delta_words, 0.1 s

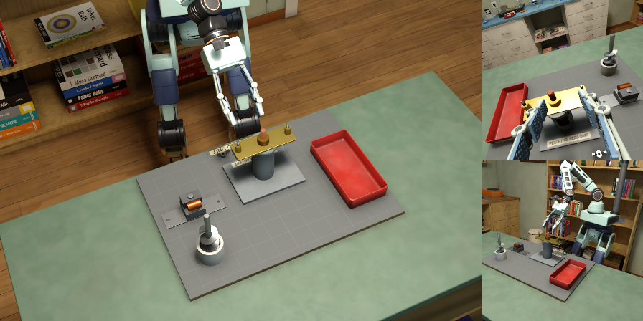R -28 1180 1142, 34 58 -75, -91 0 -41, 60. Base. Camera 1388, -2 77 64, 100 3 0

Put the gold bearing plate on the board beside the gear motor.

R right 28 up 1 near 10 tipaway 0 B500500500
